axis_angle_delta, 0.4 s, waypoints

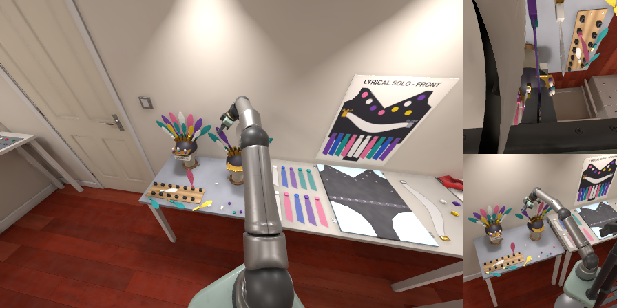R 757 -187 384, 36 48 -80, -80 59 -1, 2. Base. Head -27 40. Camera 8 112 875, 68 -35 -64, -45 -89 0

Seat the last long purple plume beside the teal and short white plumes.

position: 0.0 -0.1 -0.2; rotation: -0.58 0.80 -0.14 0.3; gripper: 2.0
base: 0.0 0.0 0.0
